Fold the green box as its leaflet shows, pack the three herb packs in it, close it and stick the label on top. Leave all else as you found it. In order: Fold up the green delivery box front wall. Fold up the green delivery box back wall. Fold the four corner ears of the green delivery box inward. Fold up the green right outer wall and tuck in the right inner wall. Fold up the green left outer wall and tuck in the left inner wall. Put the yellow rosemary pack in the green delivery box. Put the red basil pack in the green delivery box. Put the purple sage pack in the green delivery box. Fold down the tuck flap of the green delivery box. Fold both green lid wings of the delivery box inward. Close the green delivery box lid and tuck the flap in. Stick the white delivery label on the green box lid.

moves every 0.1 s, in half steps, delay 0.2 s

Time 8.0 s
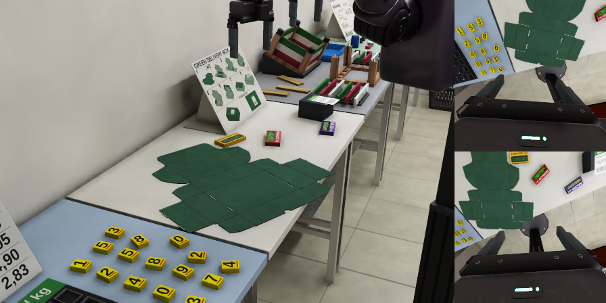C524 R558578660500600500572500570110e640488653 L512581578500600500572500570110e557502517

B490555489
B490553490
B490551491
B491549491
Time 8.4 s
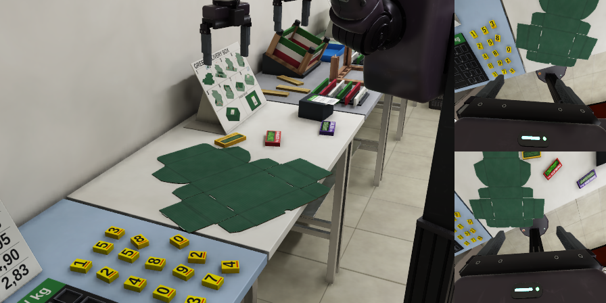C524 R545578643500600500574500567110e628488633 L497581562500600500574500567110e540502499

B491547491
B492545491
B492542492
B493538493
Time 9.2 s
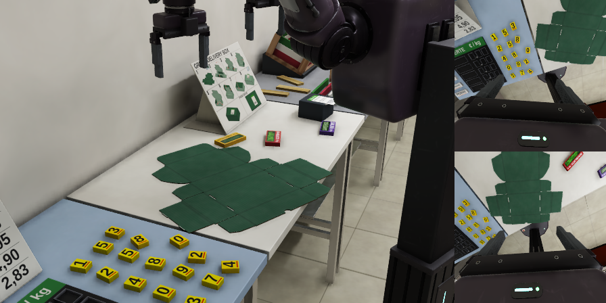C524 R526578617500600500577500564110e608488603 L474581538500600500577500564110e513502474

B496520496
B497516497
B498511498
B498507498
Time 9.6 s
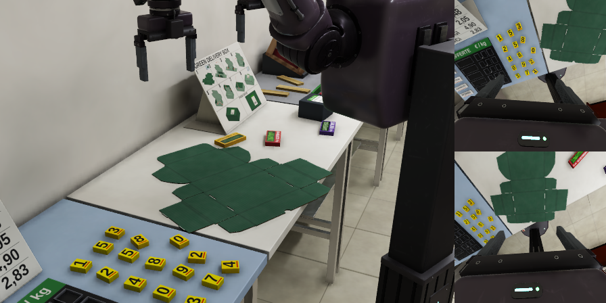C524 R521578610500600500578500563110e603488595 L467581533500600500578500563110e507502468

hold
hold
hold
hold
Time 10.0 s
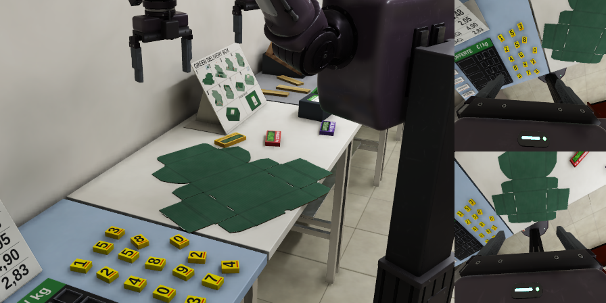C524 R520578609500600500578500562110e602488594 L467581532500600500578500562110e505502466

hold
hold
hold
hold
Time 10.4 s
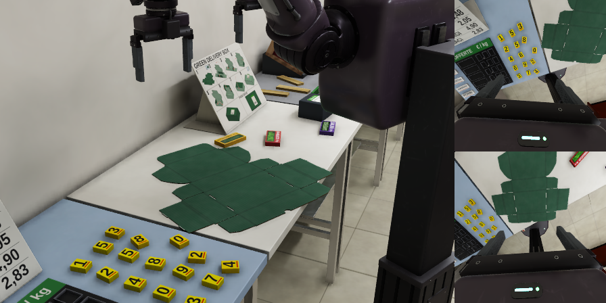C524 R520578609500600500578500562110e602488594 L467581532500600500578500562110e505502466

hold
hold
hold
R502500498
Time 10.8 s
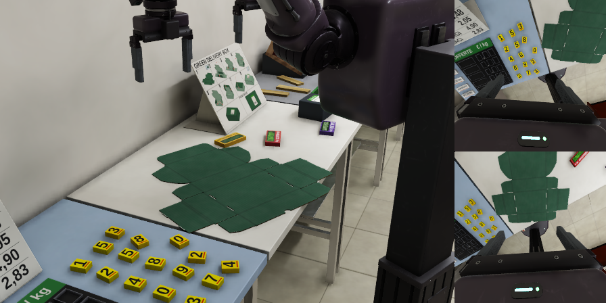C524 R520578609500600500578500562110e602488594 L467581532500600500578500562110e505502466

R501506496498504500500
R500512492496508501500
R500520490494510501500
R499526486494516501500
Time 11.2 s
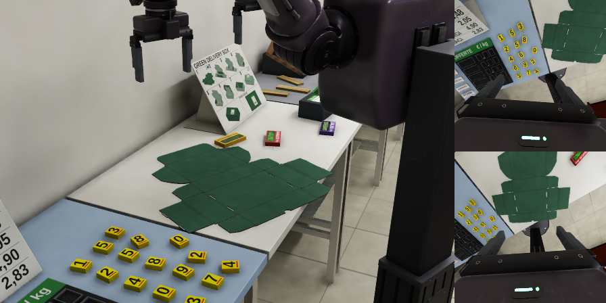C524 R520579608500600499580501560110e601489595 L467581532500600500578500562110e505502466

R496534480492520502500
R495538477488524503500
R496542472486528503500
R495546468486532503500
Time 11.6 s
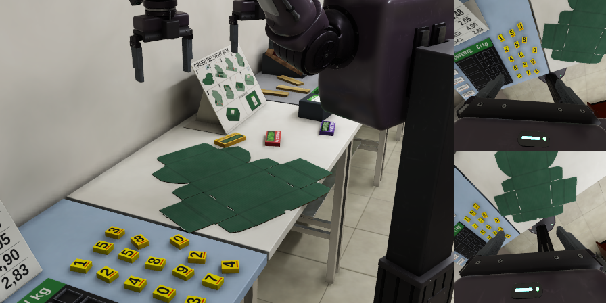C524 R518587604498600492588505547110e599492602 L467581532500600500578500562110e505502466

R494550462484536502500
R495552458482542500500
R494550456479546498500e483550563
R496550454477548497500e486558565
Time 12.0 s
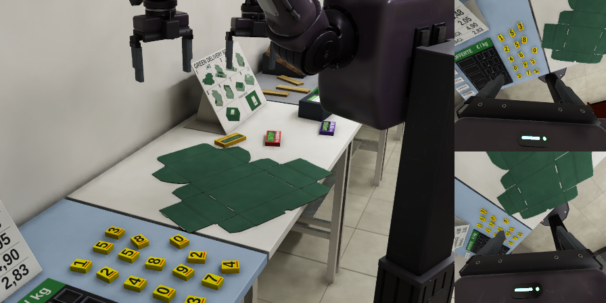C524 R516598596494598481598510520110e596499613 L467581532500600500578500562110e505502466

R498548453476554495500e487564562
R499546451474558492500e491570561
R499542451471560490500e492574557
R500540453471564488500e496580554
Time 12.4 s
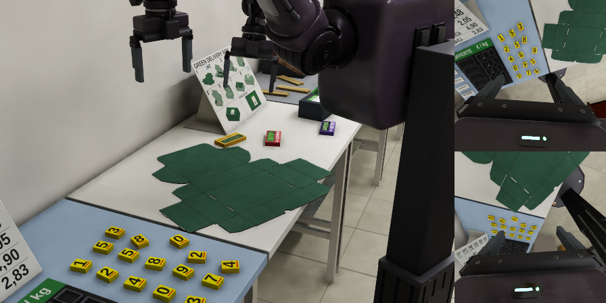C524 R514609586487593467597505477110e594513627 L467581532500600500578500562110e505502466

R500536455470568486500e501586553
R502534461469570482500e507594550
R503532467467572479500e511596543
R504530472466574477500e518596537
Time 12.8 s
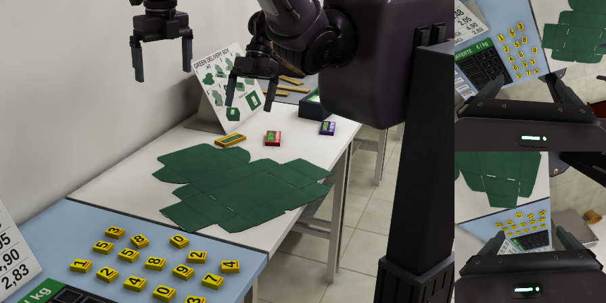C524 R514618576477586455573485433110e595531639 L467581532500600500578500562110e505502466

R506528480466576475500e525600531
R508530488465576473500e530602526
R511532495465576471500e533596517
R513532501466578469500e541594511
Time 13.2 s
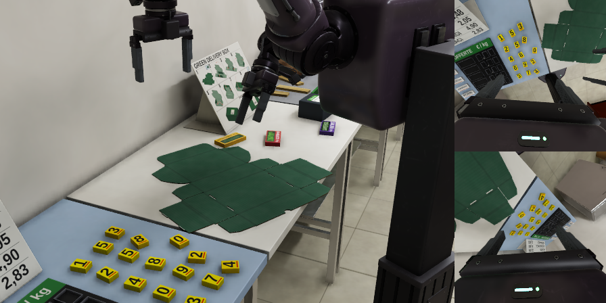C524 R514625572465579450520454413110e601554646 L467581532500600500578500562110e506503466

R516536509466578467500e542592503
R521538514466576467500e549588497
R527540519468576468500e552582493
R532542524470574468500e553574488
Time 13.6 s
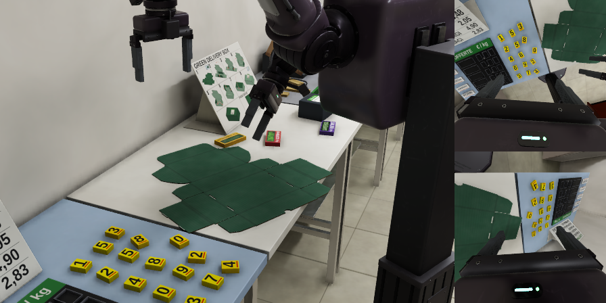C524 R517633573455576454458436436110e611574647 L467581532500600500578500562110e505502466

R537546527473572469500e554566484
R539546526475568471500e555560480
R543546527475566471500e554554478
R547546528477564472500e552546476
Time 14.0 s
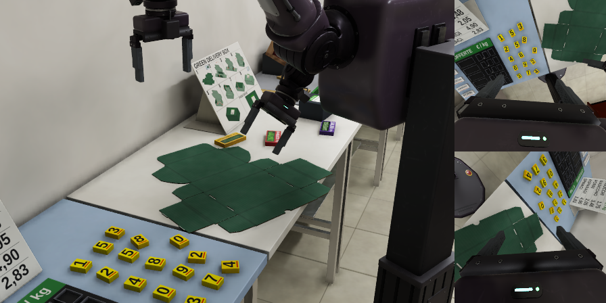C524 R524643579450579464420442485110e623589643 L467581532500600500578500562110e505502466

R549544528482560475500e550538477
R551540526485556477500e548532477
R550538524487552478500e544526476
R550534522489548480500e540522479
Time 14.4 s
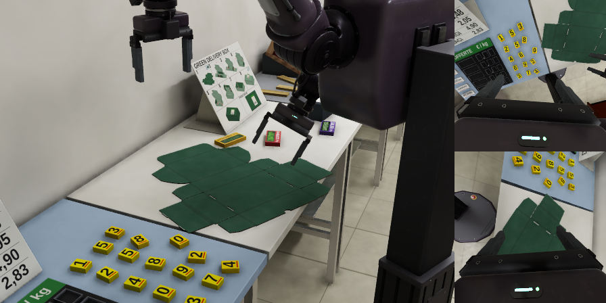C524 R535653585451584474414460533110e635598638 L467581532500600500578500562110e505503466

R547530520490544482500e537516482
R545528517493538485500e531514483
R540524514495532487500e527512484
R536518513495526489500e522508487
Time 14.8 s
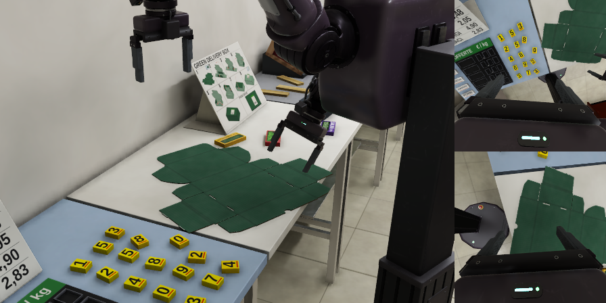C524 R545660590456588484427475563110e644602633 L467581532500600500578500562110e505502466

R531514510498522492500e518504490
R524512505499516494500e513504493
R515506505499510496500e507502494
R509504502500506498500
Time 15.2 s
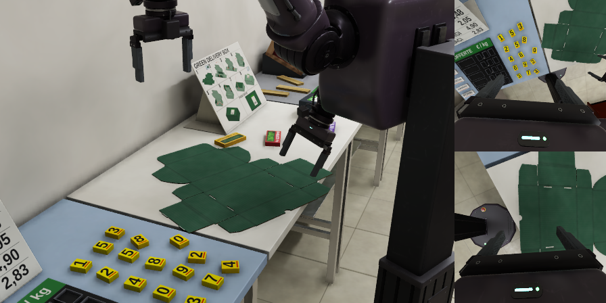C524 R551664592460591489437482576110e648603631 L467581532500600500578500562110e505503466

R504500501
hold
hold
hold
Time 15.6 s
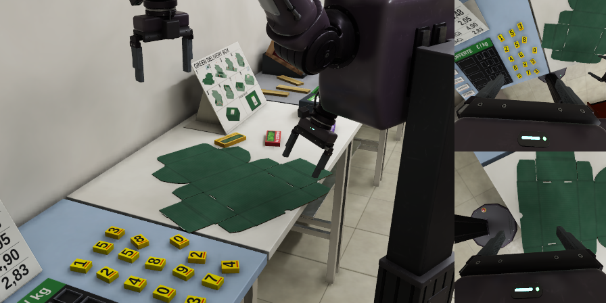C524 R552664593460591490439483577110e649603630 L467581532500600500578500562110e505502466

hold
hold
R503498497
hold
R504500499
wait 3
L502502500
L500508498
L497518497502502498500
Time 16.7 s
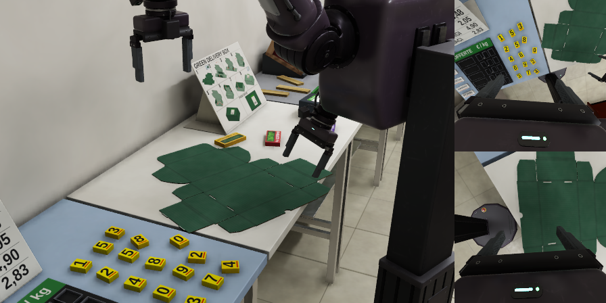C524 R552664592460591489439483577110e649603630 L467581532500600500578500562110e505502466

L495526497503504497500e476520495
L491534498503504497500e470528492
L491546496505504495500e466534493
L491556496505504493500e463540492
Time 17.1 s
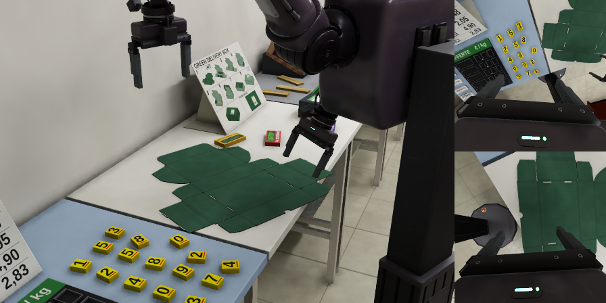C524 R552664593460591489439483577110e649603630 L465586532502600501579498561110e501507465

L493562497505506495500e459546493
L496570499505506495500e457554491
L498576502507506494500e457562493
L502580508509504494500e459572493
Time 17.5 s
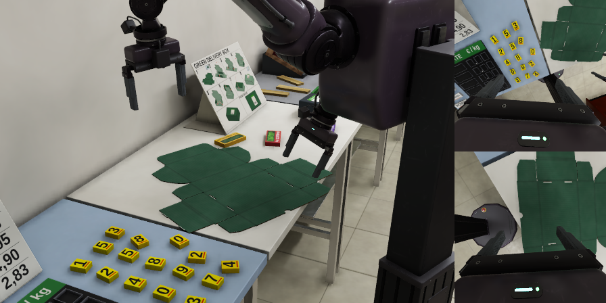C524 R552664592460591490439483577110e649603630 L463599531507600505581491557110e492517463

L503582516509502494500e459578493
L505580523511500494500e462584496
L507578531513498495500e469590497
L509574541514496497500e472596502
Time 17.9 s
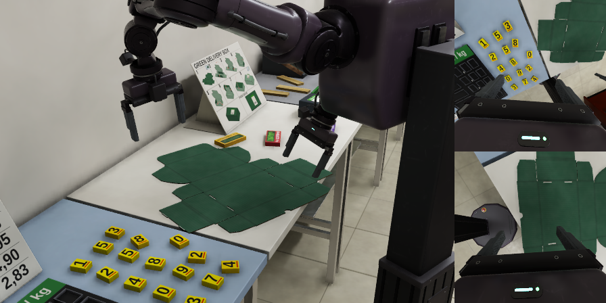C524 R552664592460591490439483577110e649603630 L462618534513599511582483555110e484534461

L509568551514494497500e474600512
L511564561516494497500
L515562568515492495500e483608524
L520560573513492495500e487608534
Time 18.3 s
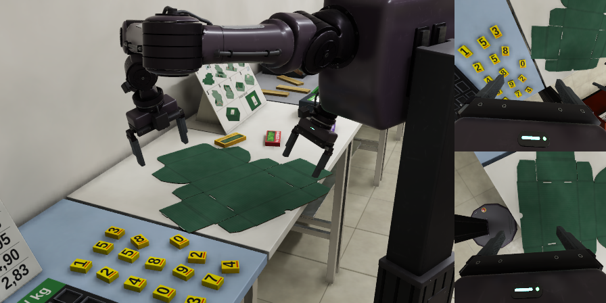C524 R552664592461591490439483577110e650603630 L464634544517596522579474555110e478555462

L530558579511494495500
L539554582511494495500
L545550582509496496500
L549546583509498496500
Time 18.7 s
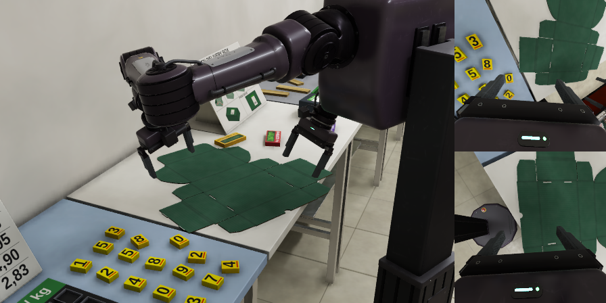C524 R552664592461591490439483577110e650603630 L469648561520593532575465556110e477578471

L553540584507498496500
L557532582505500497500e512572565
L562526578505502497500e518566564
L563522574505502497500e520554563
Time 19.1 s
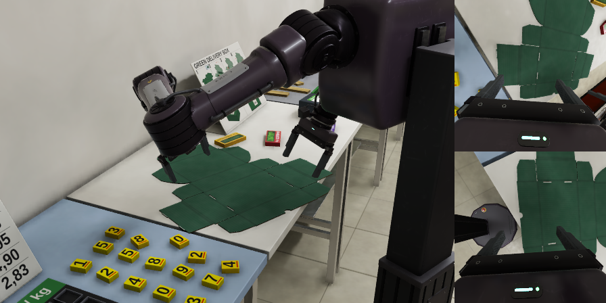C524 R552664592461591490439483577110e650604630 L479658580522590537573459555110e479594484

L563516570503502497500e518544562
L561510562504504499500e519538557
L557506555504504499500e520534553
L552504550e519526547
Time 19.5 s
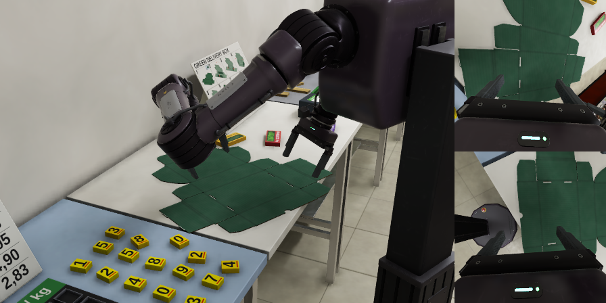C524 R552664592460591489439483577110e650603630 L493663597526588540573455552110e483605497

L544502541502502500500e515520542
L538500533502504500500e514516534
L532498524
L522498518502502502500
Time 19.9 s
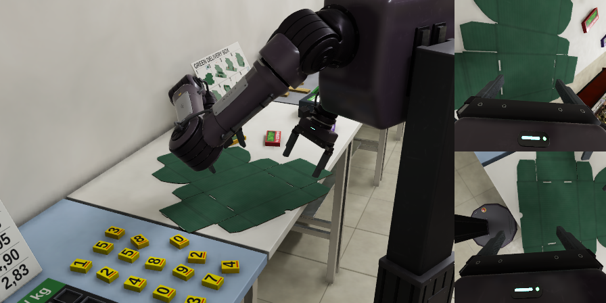C524 R553664593460591489439483577110e650603630 L504665607527587541574454550110e487610506

L512498510
L507498503
hold
hold
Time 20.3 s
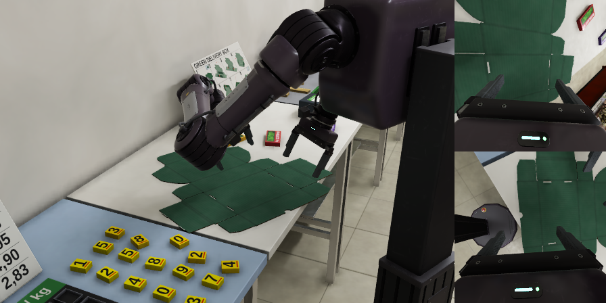C524 R553664593460591489439483577110e650603630 L508664611527587541575454548110e488611509

hold
hold
hold
L503498495
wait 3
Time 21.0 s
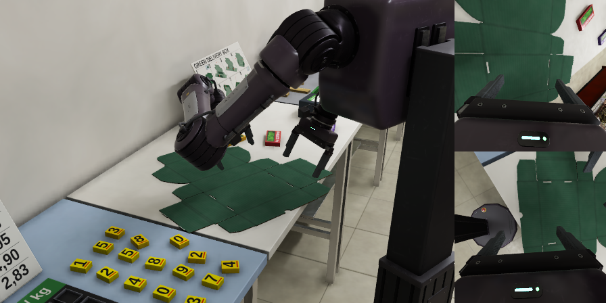C524 R553664593460591489439483577110e650603630 L508664610527587541575454548110e488611508

R499514494500500500460 L505504503500500500460
R494536491500500498460 L508512508500500500460
R487562488501500494460 L514522517500500500460
R482582485502500489500 L519530522
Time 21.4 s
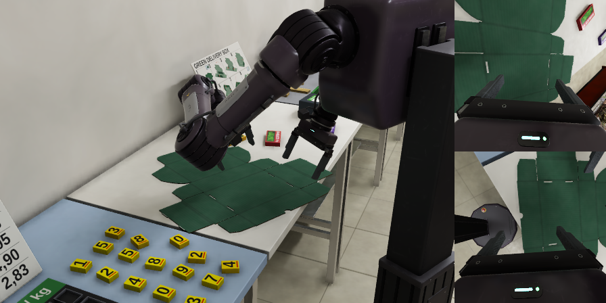C524 R552668592461591489439483578110e649605629 L509666611527587541574454548110e488611509

R483584487502502481460 L522536526500500500460
R488572490503502475470 L522538526500500500460
R492544493502502481500 L520538526502500500460
R497518497502502489500 L520540526502500500460
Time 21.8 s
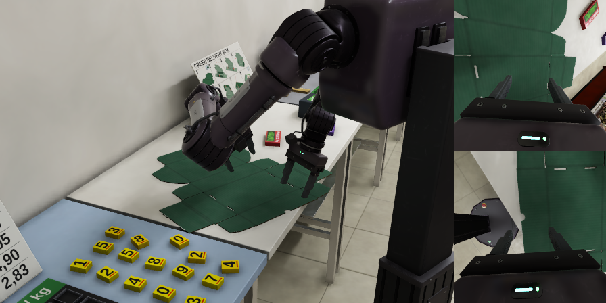C524 R548686590474596490438491578061e637613624 L513674617527587541574454548062e492614514

L522546524500500500460
L519554522500500500466
L514556517
R502500500 L509554512
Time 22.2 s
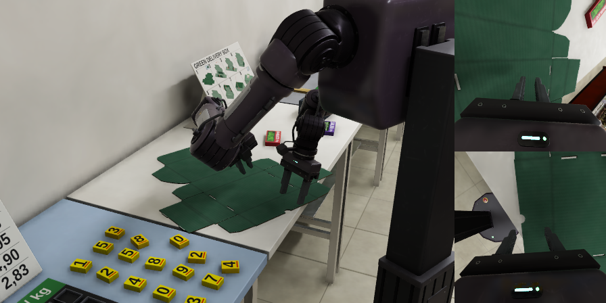C524 R547688589479597491438493578060e633615623 L517685623528587541574453548005e496616520

L506546507
L502538502
L502532498
L499538496
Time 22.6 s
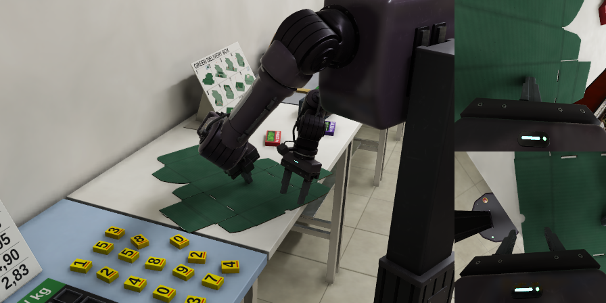C524 R547688589478597491438493578060e633614623 L518694625528586542574453548000e500617523

L499540496
L501542496
hold
hold
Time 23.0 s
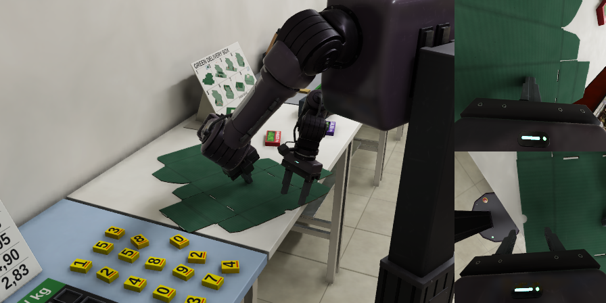C524 R548688588478597492438493578060e633614623 L518694625529586543574452547000e500617523

hold
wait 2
R497500507
R496502509
R498502509
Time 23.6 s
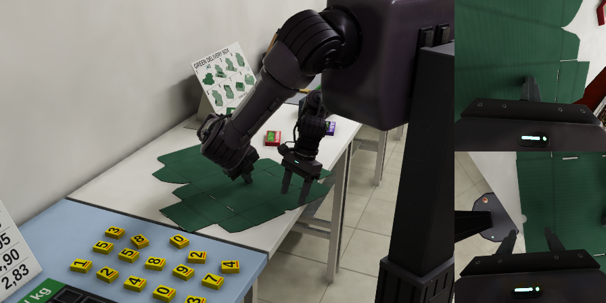C524 R548688589478597492438493578060e633614623 L518694625529586543574452547000e500617524

R499500506
hold
hold
R499506504505502495500
R497512507510508488500
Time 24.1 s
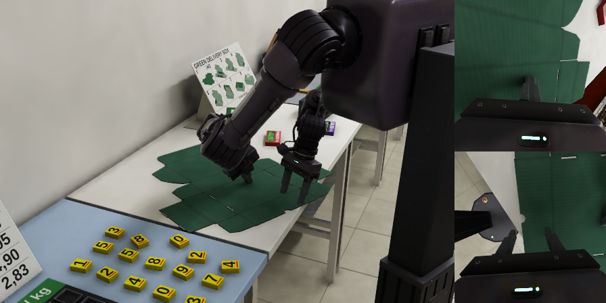C524 R547688589478597492438493578060e633614623 L518694625529586543574452547000e500617524

R497518507514512480500 L501542496497498503500
R497522507515514476500
R496522509514512480500
R494520511510508488500
